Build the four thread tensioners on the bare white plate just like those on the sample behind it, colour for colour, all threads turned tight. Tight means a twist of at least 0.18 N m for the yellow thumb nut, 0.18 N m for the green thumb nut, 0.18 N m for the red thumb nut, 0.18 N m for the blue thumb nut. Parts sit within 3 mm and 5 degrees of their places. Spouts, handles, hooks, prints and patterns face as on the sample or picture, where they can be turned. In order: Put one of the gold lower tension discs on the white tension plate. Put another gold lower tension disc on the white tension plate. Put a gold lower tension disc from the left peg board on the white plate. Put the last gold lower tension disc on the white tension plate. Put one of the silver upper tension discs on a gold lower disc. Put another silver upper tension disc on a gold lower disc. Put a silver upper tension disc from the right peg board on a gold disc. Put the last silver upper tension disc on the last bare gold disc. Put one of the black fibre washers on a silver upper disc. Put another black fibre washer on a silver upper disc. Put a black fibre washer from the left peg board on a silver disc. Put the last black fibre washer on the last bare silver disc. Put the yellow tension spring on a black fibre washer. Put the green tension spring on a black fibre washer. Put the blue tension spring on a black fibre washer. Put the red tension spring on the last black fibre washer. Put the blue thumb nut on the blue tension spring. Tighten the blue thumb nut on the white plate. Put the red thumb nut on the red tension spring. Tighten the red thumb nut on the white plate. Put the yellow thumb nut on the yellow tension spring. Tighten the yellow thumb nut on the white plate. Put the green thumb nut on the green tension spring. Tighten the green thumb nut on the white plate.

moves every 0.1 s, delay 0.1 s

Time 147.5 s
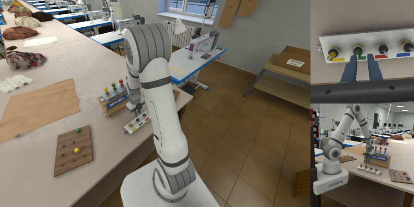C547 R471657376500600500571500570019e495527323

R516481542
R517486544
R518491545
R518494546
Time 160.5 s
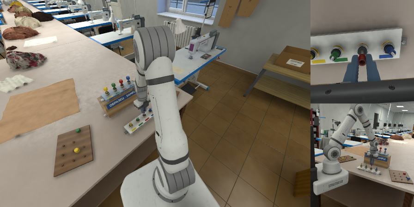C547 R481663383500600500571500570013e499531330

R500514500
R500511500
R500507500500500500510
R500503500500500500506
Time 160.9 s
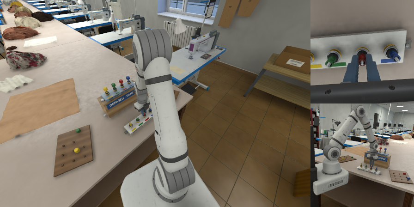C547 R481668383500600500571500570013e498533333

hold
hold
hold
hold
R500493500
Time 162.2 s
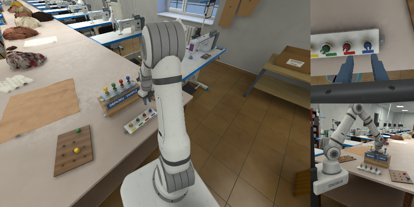C547 R491646396500600500571500570032e507528327

R533488543
R534493544
R535497544
R535501544
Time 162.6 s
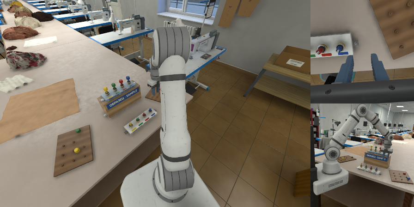C547 R504641412500600500571500570032e511532335

R534504543
R534508543
R533511543
R533516542
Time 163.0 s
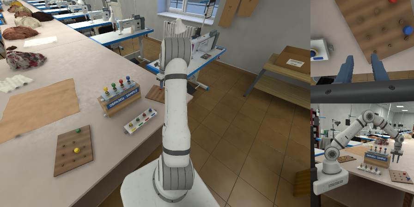C547 R521644433500600499571500570032e520547352

R532521540
R529527538
R526532535
R521536527
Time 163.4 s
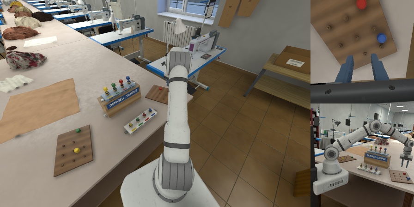C547 R535654450500600499571500570032e526566365

R516537520
R509534512
R504528506
R501519502
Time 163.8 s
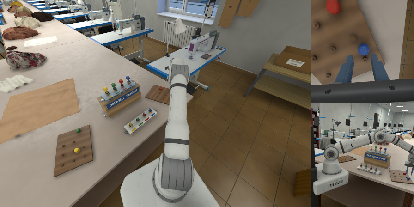C547 R541667458500600499571500570032e529578371

R500512500
R500506500
hold
hold
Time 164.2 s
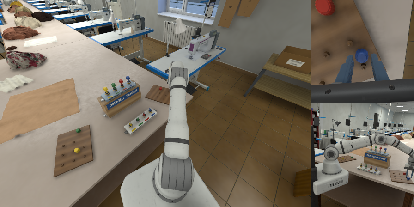C547 R541674458500600500571500570032e529582372

hold
R500506500
R499512500
R499512500
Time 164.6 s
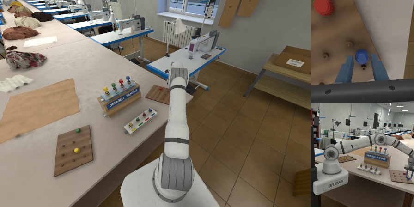C547 R541676458500600500571500570032e529584372

R500508500
R500505499
R500504499
hold
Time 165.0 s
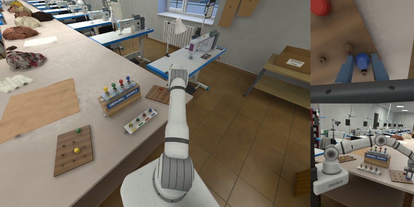C547 R541679458500600500571500570032e529585373

hold
R500500500500500501481
hold
R501500500500500500500
hold
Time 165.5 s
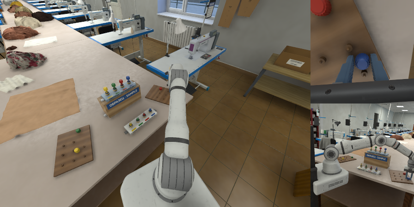C547 R541679458500600500571500570026e529585373

hold
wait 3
R499493499
R498486497
R493478491
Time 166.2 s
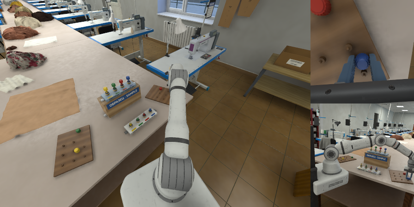C547 R541677458500600500571500570026e529583372

R488473484
R481473474
R476477467
R473482464
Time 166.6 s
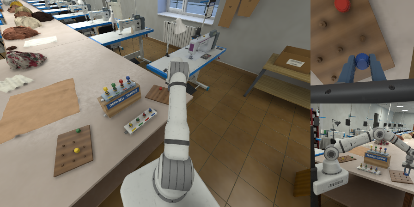C547 R536668451500600500571500570026e526570367

R473486463
R472489462
R471490461
R471492461
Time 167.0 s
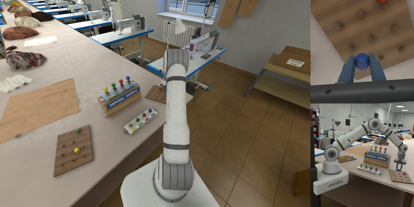C547 R522661433500600500571500570026e518549354

R472494462
R472495462
R471496461
R471497461
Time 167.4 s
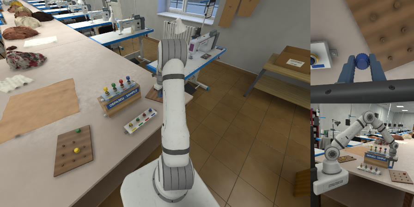C547 R511659419500600500571500570026e514541346

R472499461
R473501463
R475502467
R480504474
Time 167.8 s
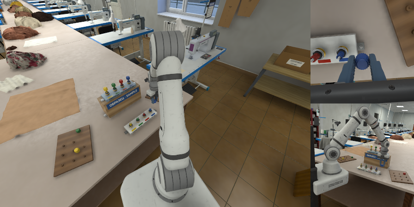C547 R497659400500600500571500570026e507533335

R486506481
R493507489
R497507496
hold
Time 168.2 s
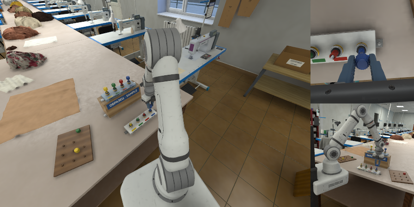C547 R492661393500600500571500570026e505532334

hold
hold
hold
R500501501
R500503500
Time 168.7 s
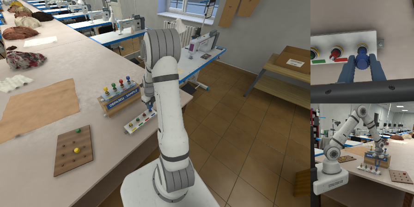C547 R492662393500600500571500570026e505532334

R500504500
R500504500
R500504500
R500504500
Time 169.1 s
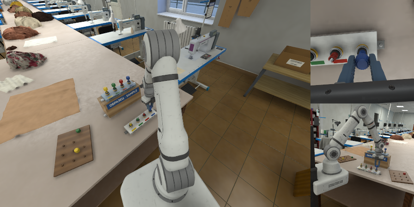C547 R492664394500600500571500570026e504533336

hold
hold
R501501500500519500500
R501501500500538500500
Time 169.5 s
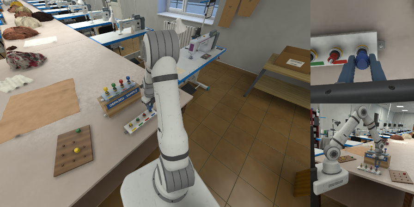C547 R492664394500600500578500562026e504534336

R501501500500549499500
R500501500500554499500
R500501500500556500500
R500501500500557500500
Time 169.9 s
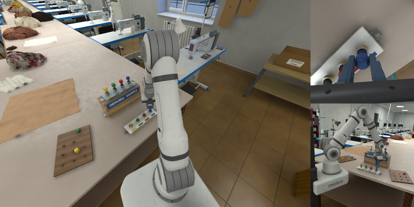C547 R492664394500600500600500490026e504534336

R500501500500557499500
R500501500500557500500
R500501500500557500500
R500501500500556499500
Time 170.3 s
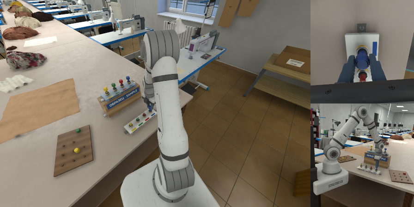C547 R492664394500600500559500419026e504534336

R500501500500556500500
R499501501500557500500
R499501501500557500500
R500501501500557500500
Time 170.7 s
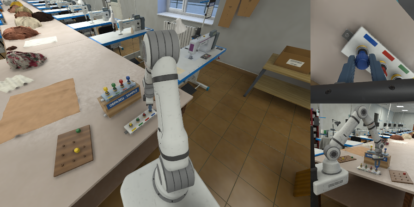C547 R492664394500600500480500402026e504534336

R500501501500557500500
R500501501500555500500
R500501501500546500500
R500501501500534500510
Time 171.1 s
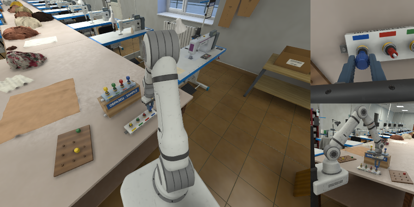C547 R492664394500600500421500438026e504534336

R500501501500519500504
hold
R500500501
hold
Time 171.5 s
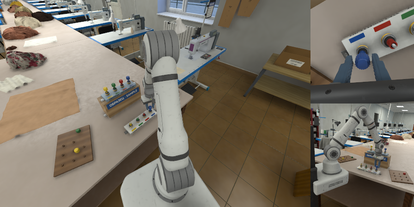C547 R492664394500600500409500459036e504534336

hold
hold
hold
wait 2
R500500500500476500500
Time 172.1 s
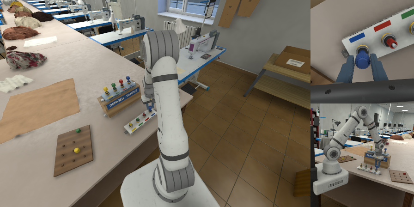C547 R492665394500600500409500458030e504534336

R500500500500451500500
R500500500500441500500
R500500500500440500500
R500500499500440500500
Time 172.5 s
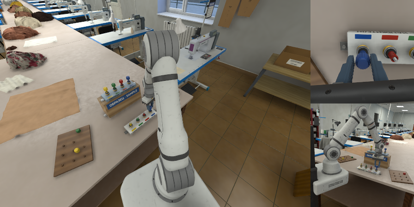C547 R492665394500600500456500410030e504534336

R500500499499441500500
R500499500499441500500
R500500500500440500500
R500500500500440501500
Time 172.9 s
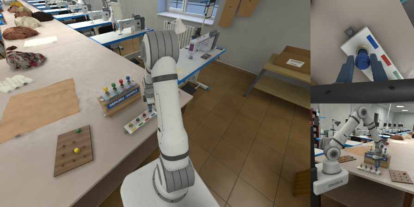C547 R492665394500600500542500409030e504534336

R500500500500440501500
R501500500500440500500
R500499500500441500500
R500499500500441500500
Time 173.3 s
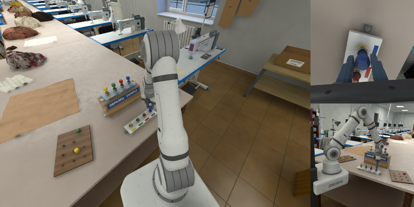C547 R492665394500600500597500477030e504534336

R500500500500440500500
R500500500500440500500
R500500500500440500500
R500500500500440500500
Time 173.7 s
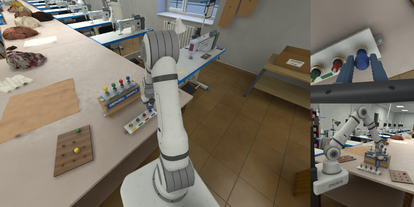C547 R492664394500600500579500561030e504534336

R500500500500441500500
R500500500500441500500
R500500500500440500500
R500500500500440500500
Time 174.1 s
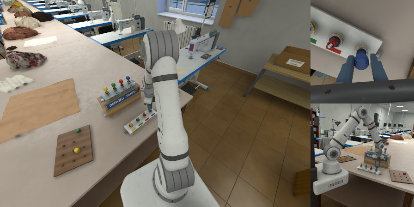C547 R492665394500600500503500600030e504534336

R500499500500440500500
R500499500500441500500
R500500499500441500500
R500500499500440500500
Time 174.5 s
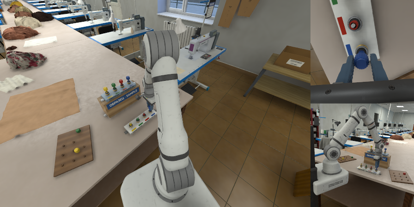C547 R492664394500600500424500565030e504534336

R501500500500444500500
R501500500500462500500
R500500500500482500489
hold
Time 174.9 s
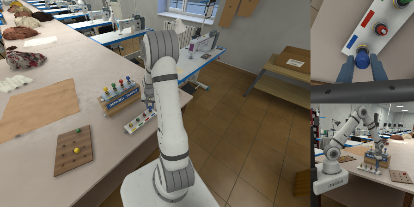C547 R492665394500600500400500503030e504534336

R500499500500499500500
hold
hold
hold
hold
R500500500500500500490
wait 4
R500500500500523500500
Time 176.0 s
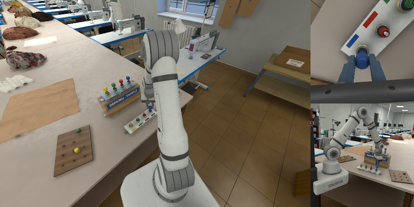C547 R492665394500600500400500500025e504534336

R500500500500546500500
R500500500500555500500
R500500500500556500500
R500500500500556500500
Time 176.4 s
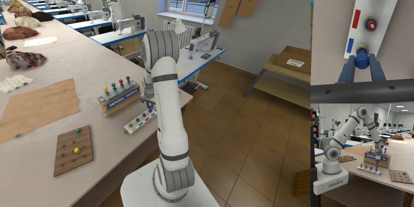C547 R492665394500600500414500552025e504534336

R500500500500556500500
R499500501500556500500
R499500501500556500500
R499500501501556500500
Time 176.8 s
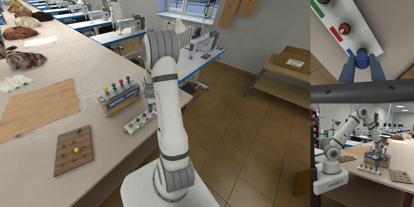C547 R492665394500600500492500600025e504534336

R499500501500556499500
R499500501500556499500
R499500501500556500500
R499500502501556500500
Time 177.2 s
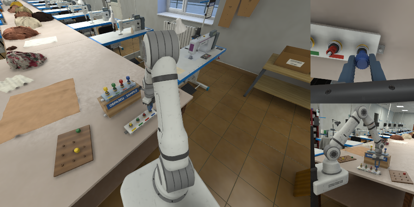C547 R492665393500600500568500573025e504534336

R500500502501556499500
R500500502500556500500
R500500502500556499500
R500500502500555499500
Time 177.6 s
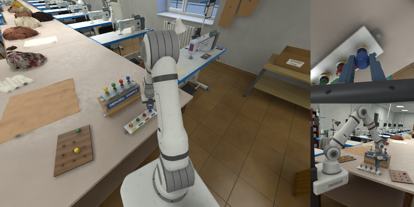C547 R492665393499600500600500498025e504534336

R500500502501555499500
R501500502501556499500
R501500502500556499500
R501500502500556499500
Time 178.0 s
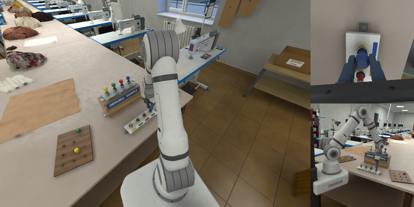C547 R492665394499600500566500425025e504534336

R501500502500556499500
R501500501500556499500
R501500501500556499500
R501500501500556499500
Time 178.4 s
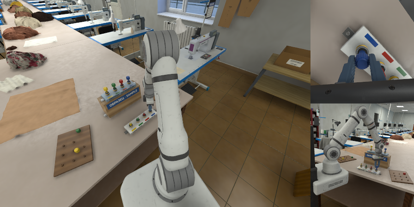C547 R492665394499600500488500401025e504534336

R501500501500556499500
R501500501500555500500
R501500500500551500510
R501500500499532500505
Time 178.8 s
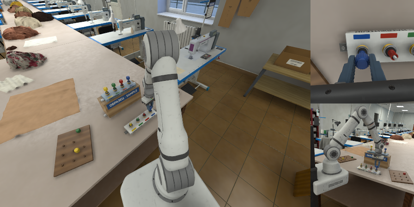C547 R492665394500600500419500441025e504534336

hold
R500500500500502500500
hold
hold
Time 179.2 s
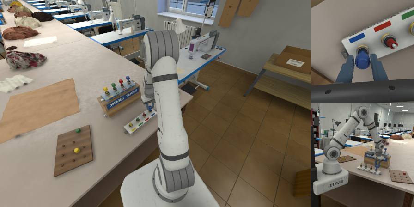C547 R492665394500600500409500458030e504534336

hold
R500500500500475500500
R500500500500450500500
R500500500500441500500
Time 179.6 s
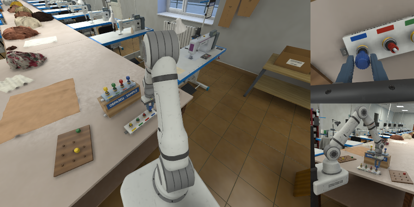C547 R492665394500600500430500429030e504534336

R500500500500440500500
R500500500500440500500
R500499500500441500500
R500499500500441500500
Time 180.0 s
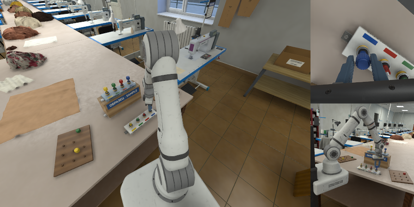C547 R492665394500600500500500400030e504534336

R501500499500440500500
R501500500500440500500
R500500500499441500500
R500500500499441500500
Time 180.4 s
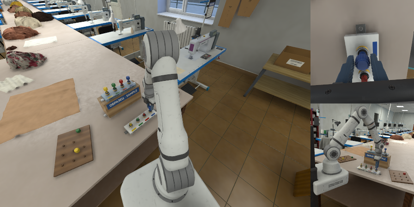C547 R492665394500600500584500446030e504534336

R500500500500440500500
R500499500500440501500
R500499500500440500500
R500500500500441500500
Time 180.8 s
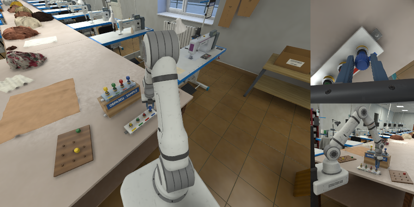C547 R492665394500600500595500532030e504534336

R500500499500441500500
R500500500500440500500
R500500500500440500500
R500500500500440500500
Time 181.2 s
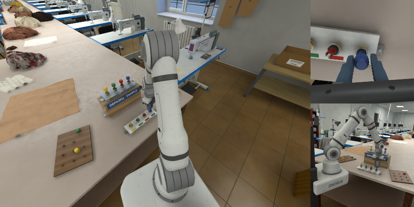C547 R492665394500600500545500590030e504534336

R500500500500441500500
R500500500500441500500
R500500500500440500500
R500499500500440500500
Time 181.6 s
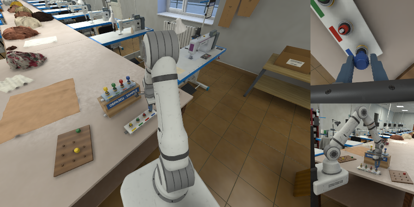C547 R492665394500600500448500586030e504534336

R500499500500441500500
R500500500500441500500
R500500500500444500500
R500500499500462500500
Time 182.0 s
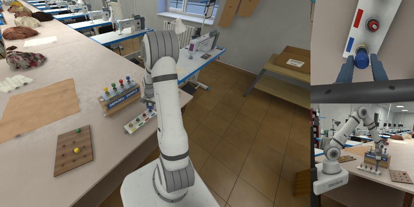C547 R492665394500600500401500516030e504534336

R500500499500482500488
R500500500500494500500
hold
hold
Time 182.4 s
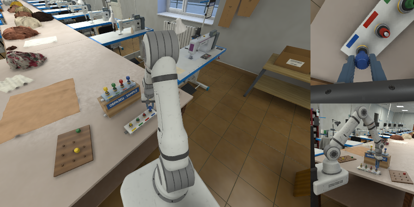C547 R492665394500600500400500500026e504534336

hold
hold
R500500500500523500490
R500500500500546500500
R500500500500555500500
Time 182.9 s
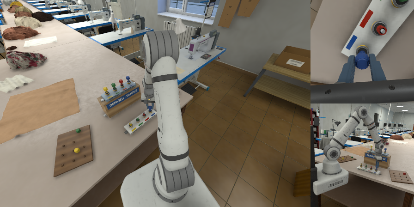C547 R492665394500600500405500532026e504534336

R500500500500556500500
R500500500500556500500
R500500500500556500500
R499500500500556500500
